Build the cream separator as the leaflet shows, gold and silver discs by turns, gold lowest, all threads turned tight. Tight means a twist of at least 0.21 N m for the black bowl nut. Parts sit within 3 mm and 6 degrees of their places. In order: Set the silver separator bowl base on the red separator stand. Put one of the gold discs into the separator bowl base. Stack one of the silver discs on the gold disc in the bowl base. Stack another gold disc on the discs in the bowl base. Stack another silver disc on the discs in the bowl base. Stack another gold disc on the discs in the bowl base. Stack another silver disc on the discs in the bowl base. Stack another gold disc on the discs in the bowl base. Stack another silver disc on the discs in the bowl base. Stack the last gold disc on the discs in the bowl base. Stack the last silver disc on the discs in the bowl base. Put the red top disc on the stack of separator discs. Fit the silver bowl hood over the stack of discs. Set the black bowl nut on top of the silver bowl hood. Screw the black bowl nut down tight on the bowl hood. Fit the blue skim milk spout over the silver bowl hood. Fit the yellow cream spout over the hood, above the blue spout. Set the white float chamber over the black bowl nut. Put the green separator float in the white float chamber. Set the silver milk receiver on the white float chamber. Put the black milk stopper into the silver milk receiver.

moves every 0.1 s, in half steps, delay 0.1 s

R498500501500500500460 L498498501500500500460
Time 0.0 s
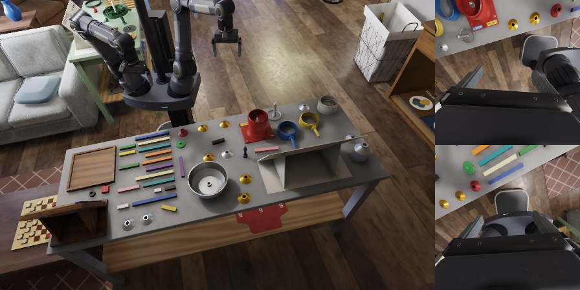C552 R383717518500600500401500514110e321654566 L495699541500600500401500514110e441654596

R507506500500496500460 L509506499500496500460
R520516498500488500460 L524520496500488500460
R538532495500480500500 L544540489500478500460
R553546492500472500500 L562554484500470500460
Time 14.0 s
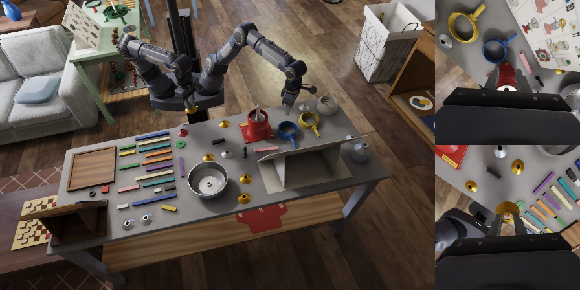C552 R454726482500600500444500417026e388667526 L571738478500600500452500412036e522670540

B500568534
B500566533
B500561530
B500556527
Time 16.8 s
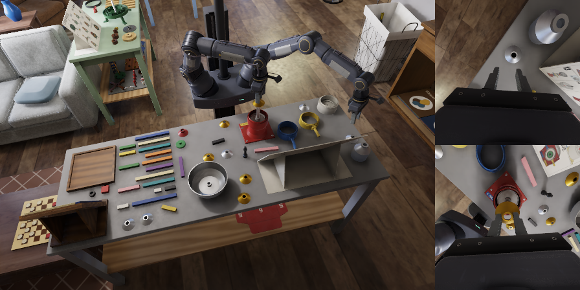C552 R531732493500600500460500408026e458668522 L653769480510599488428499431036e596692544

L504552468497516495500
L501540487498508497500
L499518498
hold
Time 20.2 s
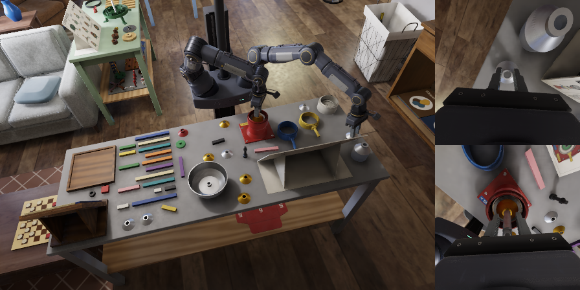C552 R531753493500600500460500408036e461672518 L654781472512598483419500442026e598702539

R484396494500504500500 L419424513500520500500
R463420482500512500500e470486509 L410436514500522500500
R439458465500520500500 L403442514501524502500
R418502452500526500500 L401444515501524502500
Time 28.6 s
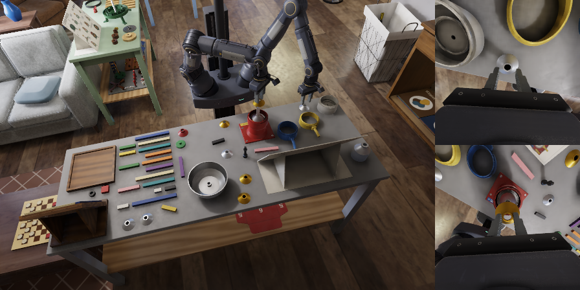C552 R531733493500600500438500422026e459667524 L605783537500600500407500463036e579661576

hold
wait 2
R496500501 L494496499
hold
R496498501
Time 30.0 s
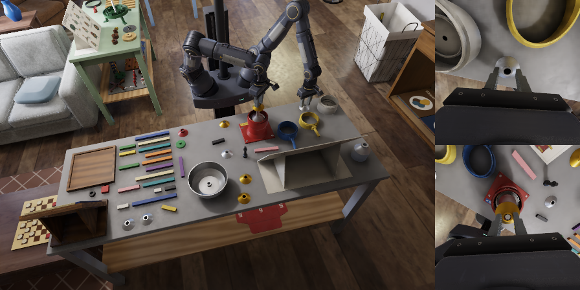C552 R531740493500600500438500421026e460668522 L605789537500600500407500463036e581663572

R498546501
R497560502
R498558501
R498548501
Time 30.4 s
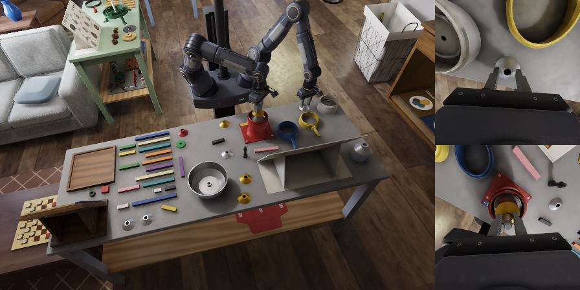C552 R531751493499600500438500421026e461670520 L605789537500600500407500463036e582664572

R497536502
R497524502
R497512502
hold
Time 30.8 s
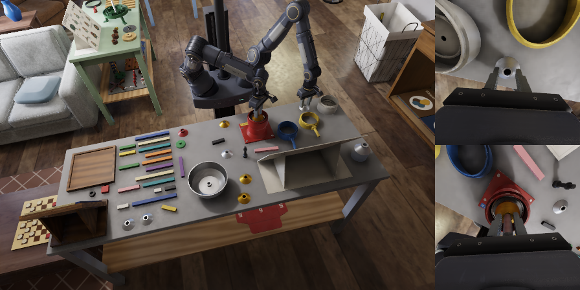C552 R531758493500600500438500421026e462672518 L605789537500600500407500463036e582664572

hold
R498502501500500500511 L498500501500500500464
hold
L498498501
hold
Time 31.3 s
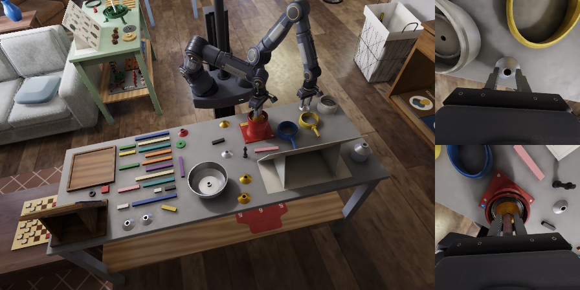C552 R531758493500600500438500421026e462672518 L605789537500600500407500463032e582664572

hold
hold
R497486502 L498488501
R497468502 L497470500
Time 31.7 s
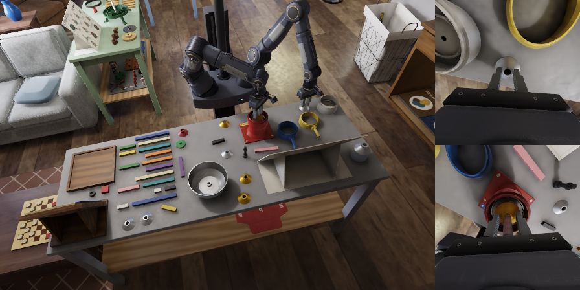C552 R531759493500600500438500421037e462672518 L605789537500600500407500463025e582664572

R498444501 L487444495500502500500
R497420502 L471422486500508500500
R495402496 L454412476500514500500
R494398487499498498500 L441416468500520500500
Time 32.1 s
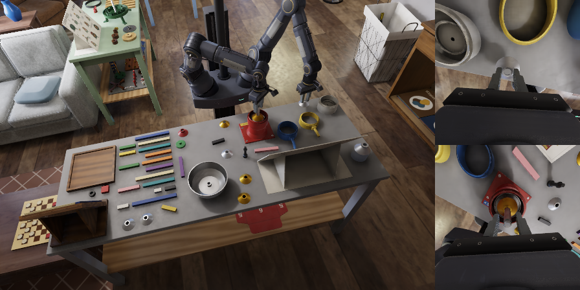C552 R531745493500600500438500421037e460669521 L601776535500600500406500467025e577659579

R490422461498496497500 L434424461500522500500
R484462431497494495500e490514478 L426426457500524500500
R477506411498492494500 L426430457500524500500
R475538408498490494500 L423430456500524500500
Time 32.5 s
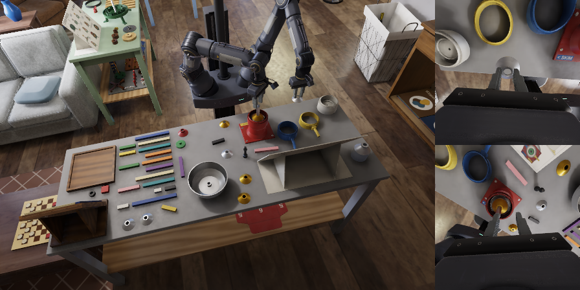C552 R529733483503600498441500419037e458668521 L587760526500600500402500483025e572656588

R475554412495490493500 L424432458500524500500
R477558418495492493500 L424432458500524500500
R477558418495492493500 L424432458501524502500
R478558416495492493500 L423434456501524502500
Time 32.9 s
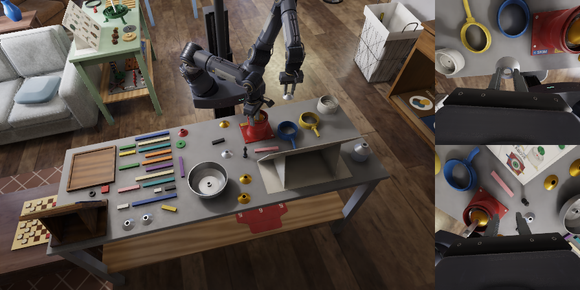C552 R524744464507600497447501415037e456675513 L571746517501600500400501500025e570655590

R477558414495492493500 L422438454498524501500
R478558416495492493500 L419444454498524501500
R479558414495492493500 L412452451500526500500
R479558414495492493500 L410464448500526500500
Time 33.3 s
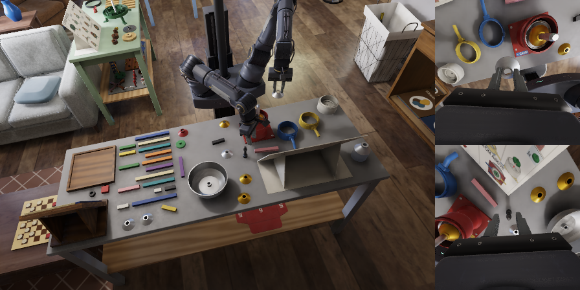C552 R519757446512599495452501412037e456685504 L555733507500600500402500518025e568655584

R479558417495492493500 L410480448500524500500
R478558420494492495500 L413494449498524501500
R481560423494492495500 L427506458500520500500
R482564429497492495500 L449514472500512500500
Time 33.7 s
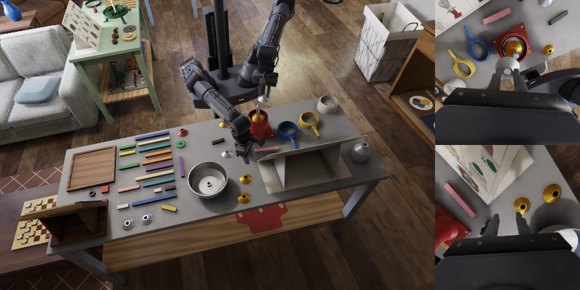C552 R515769428516598493458500409037e458700496 L536730496500600500407500536025e564656570

R486560449498494497500 L474516487498506501500
R492550471 L491508497
R498528490497500500500
R499512498 L500498503
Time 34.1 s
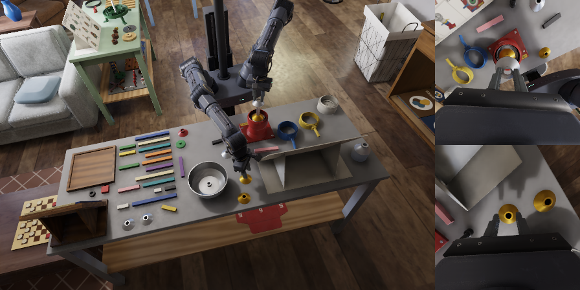C552 R512781418519598492461500408037e463716491 L531732493500600500408500539025e561658564

hold
hold
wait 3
R502498506 L501500504
hold
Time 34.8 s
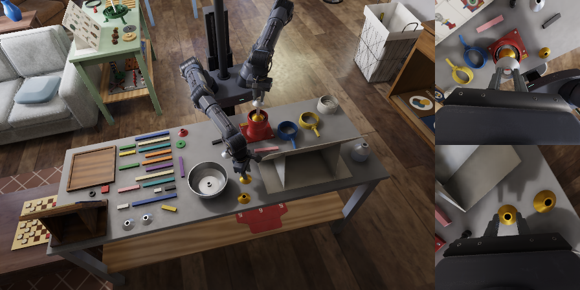C552 R512782417519598492461500408037e464718491 L531732493500600500408500539025e561658564

L501498502
hold
hold
R498510501 L500516503
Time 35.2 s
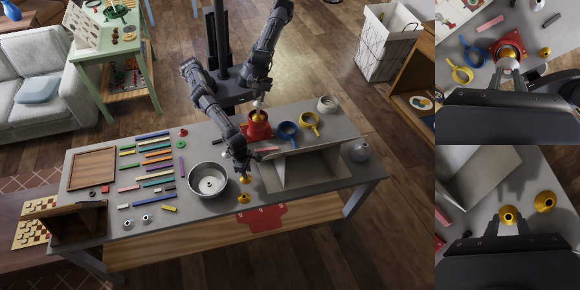C552 R513782418519598492461500408037e463717491 L531732493500600500408500539025e561658564

R498524501 L500532503
R497532502 L500538503
R497526502499500498500 L498532501
R497514502 L498528501
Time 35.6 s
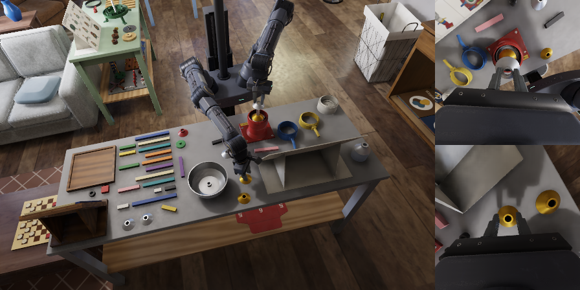C552 R513787418519598492461500408037e463719491 L531738493500600500408500539025e562658563

L500530503
L500542503
L500556503
L498556501
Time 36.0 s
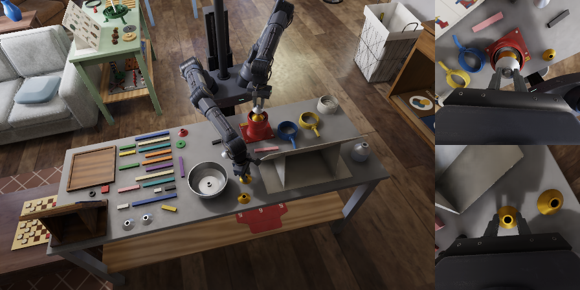C552 R512789418519598491461500408037e462719490 L531745493500600500408500539025e561659561

R500498503 L498546501
L500534503
L500524503
R500498503 L501510502
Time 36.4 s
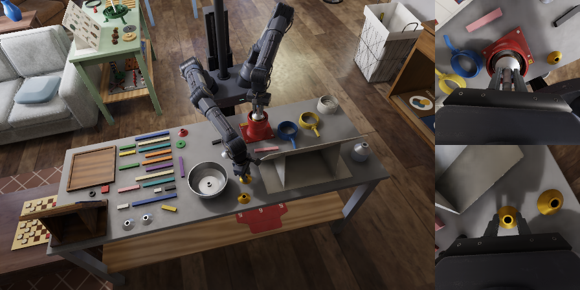C552 R512789418519598491461500408037e462719490 L531756493500600500408500539025e561661557

hold
L500502503
hold
R500498503500500500464 L500502503502500499510
hold
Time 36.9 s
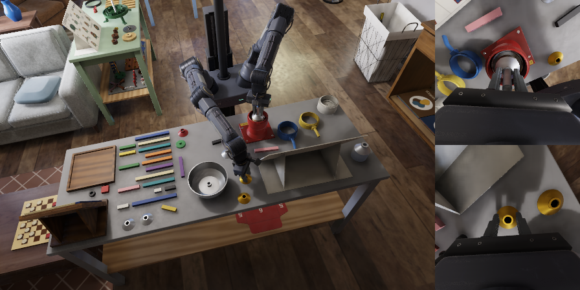C552 R512789418519598491461500408037e463720490 L531757493500600499408500539025e561661556

hold
hold
hold
hold
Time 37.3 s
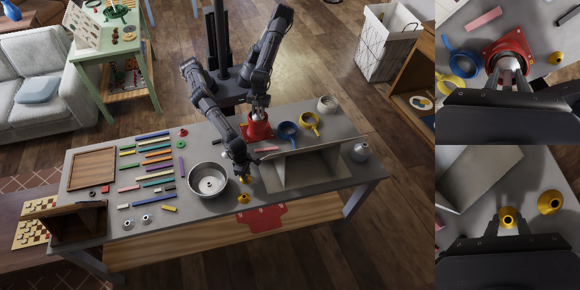C552 R513789418519598492461500408037e463720490 L531757493500600500408500539035e561661556

hold
hold
R500498503 L500494500
R500482503 L500478500
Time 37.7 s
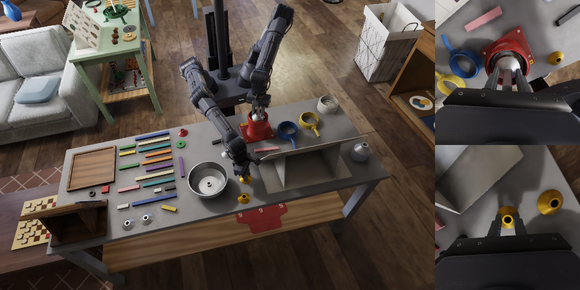C552 R512788418519598492461500408026e463719490 L531757493500600500408500539035e561661556

R500460507 L498456501
R504434519 L498426504
R507420534 L502406503
R511416551 L515398504
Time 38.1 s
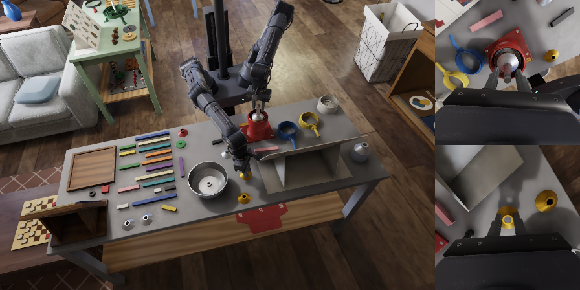C552 R513779420519598491461500408026e461714491 L531746493500600500408500539035e561659559

R515418563e470424523 L531406505
R517422573e471424528 L560452509
R517428576e477430530 L586508511
R520430578e482434534 L597546513
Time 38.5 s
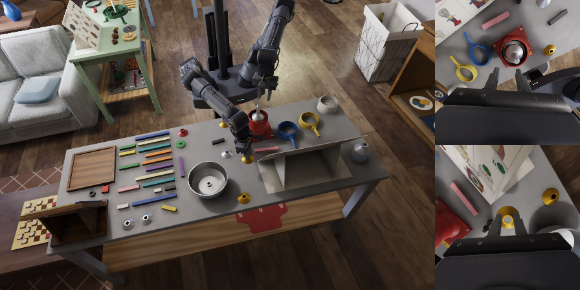C552 R516762433519598491460499408026e455697497 L540732494500600500408500539035e564657567

R520432578 L591562512
R519432577 L586566511
R517432576 L584566512
R518432578 L583564511
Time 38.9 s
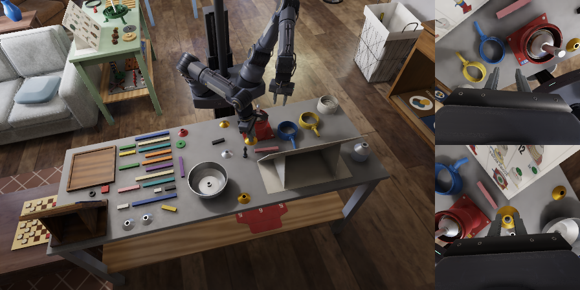C552 R521748449519598491460499408026e451683505 L560745496500600500408500539035e569658569

R520432581 L577560510
R520440581 L559546508
R521444586 L542532507
R520456591 L521514505
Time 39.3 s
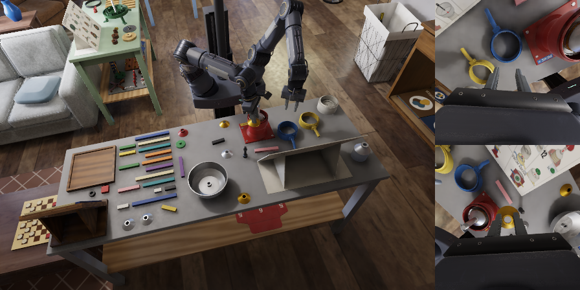C552 R526735466519598491461499408026e449673514 L575757498500600501408500539035e573661567

R523468596
R522484594
R521498586
R515512563
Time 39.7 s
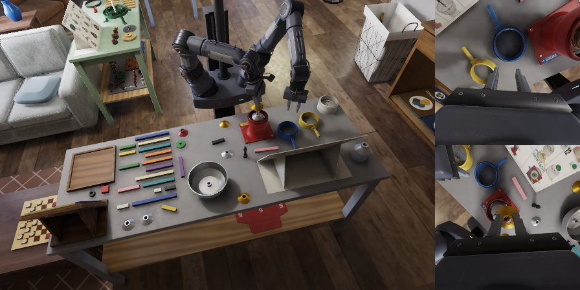C552 R531729486519598491460499408026e449665523 L577758498500600500408500539035e574661567

R509516540
R501512519
R500504507
R498500501
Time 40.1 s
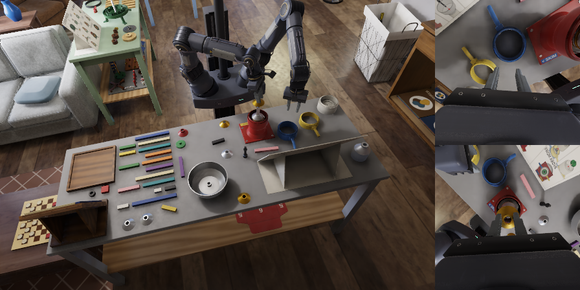C552 R533732493519598491461500408026e449664526 L577758498500600500408500539035e574661567

hold
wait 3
R497500500
hold
hold
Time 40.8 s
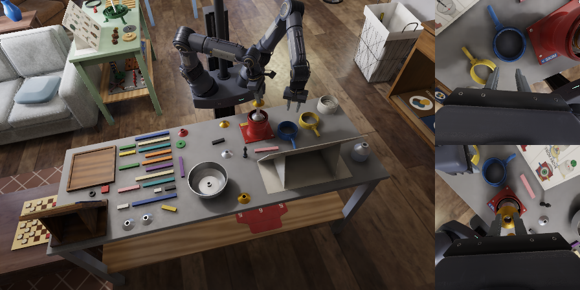C552 R533732492519598492461500408026e449664526 L577758498500600500408500539035e574661567

R497498502
hold
R498506501
R500522500
R498534501
R498532501
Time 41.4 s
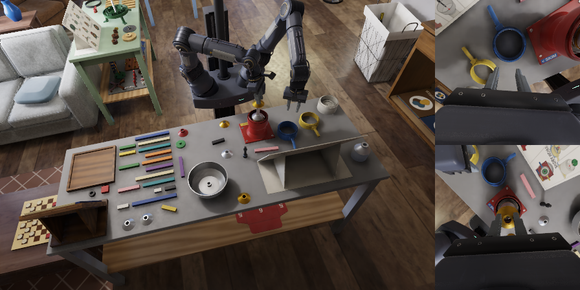C552 R533734492519598492461500408026e449664525 L577758498500600500408500539035e574661567

R498528501
R498526501e502510486
R498534501
R498546501
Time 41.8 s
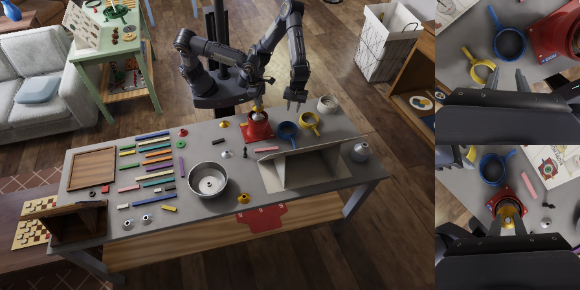C552 R533741492519598491461500408026e450665523 L577758498500600500408500539035e574661567

R500552503
R498548504
R497538502
R498526501
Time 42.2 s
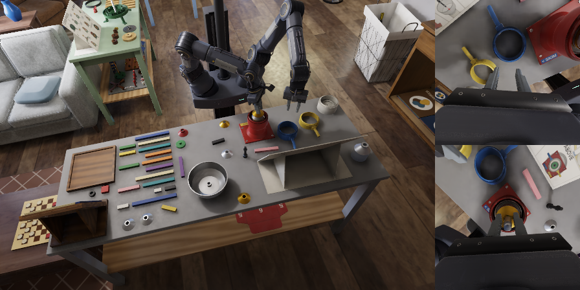C552 R533751492519598492461500408026e451667521 L577758498500600500408500539035e574661567

R498516501
hold
hold
R498502501500500500510
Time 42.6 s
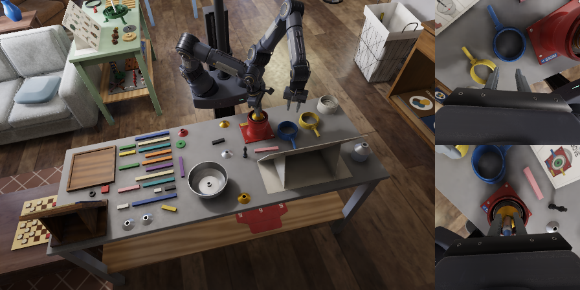C552 R533755492519598491461500408026e452668520 L577758498500600500408500539035e574661567

hold
hold
hold
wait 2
R497494502
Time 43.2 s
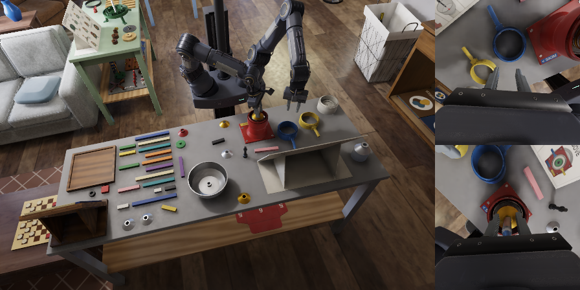C552 R533756492519598492461500408036e452668520 L577758498500600500408500539035e574661567

R497478502
R498456501 L497496502
R497426500 L490482502498502501500
R491408497501502502500 L478464503498504501500
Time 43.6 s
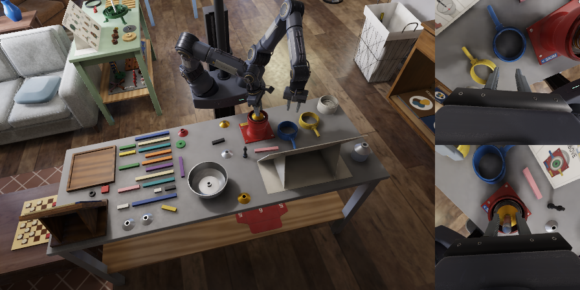C552 R533751492519598491460500408036e451667521 L577758498500600500408500539035e574661567

R474404484501506502500 L452446509497510500500
R457422469502510503500 L429440513496516501500
R438466453503516505500 L413438512497518502500
R427512444505520507500 L406440512495520503500
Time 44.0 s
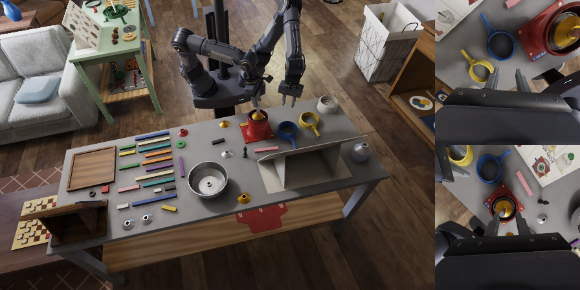C552 R528733489518598492457500410036e446664525 L568748499499600498411500546035e571658573

R426550442506524508500 L403444514495520503500
R430568449506524508500 L402446517495520503500
R438576456506522508500 L401454515496522505500
R440580456505520507500 L397468516496524505500
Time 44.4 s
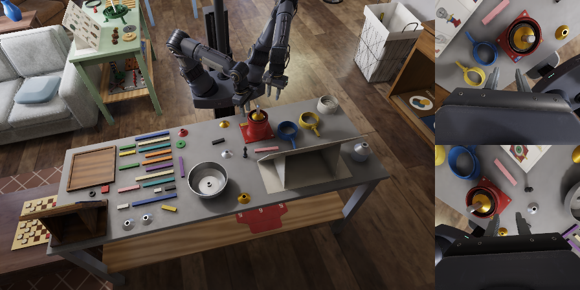C552 R513741477511599493443501418036e442666522 L547736502497600495419500558035e568656578

R443582457505522507500 L394494516496524505500
R443584457505522507500e495532462 L395520517496526505500
R443584457505522507500 L404548516496524505500
R445582460505520507500 L413564515496522505500
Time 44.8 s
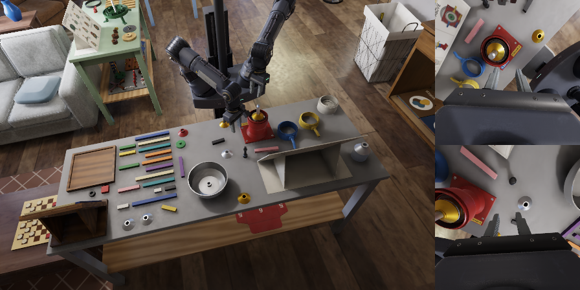C552 R501758468505600496431501428036e441671516 L526734505492599493430500572035e566656576

R449582462505518507500 L419576513496522505500
R457580469503516505500 L423580512496520505500
R472566481502512503500 L424582514496520505500
R487544492 L426578513496520505500
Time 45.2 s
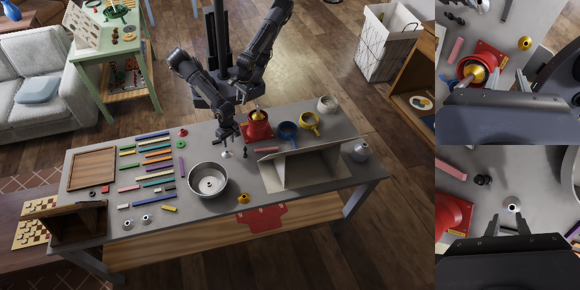C552 R490776459501600500421501438036e441679508 L508750508488599492443500582035e561657566

R497522500 L426578513496520505500
R498508501 L428582511496520505500
L435582511496518505500
L444578510496516505500
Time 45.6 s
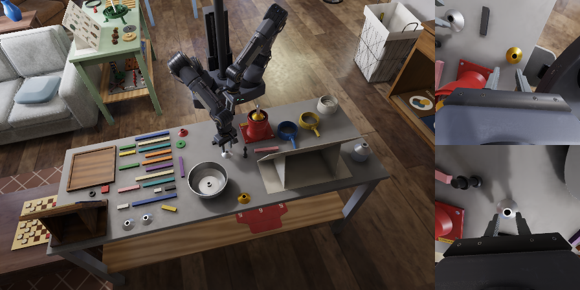C552 R488783458500600500420500440036e442682505 L492767510484598492455500589035e551661552

L462564509498510504500
L482550505500506503500
L495526503
hold
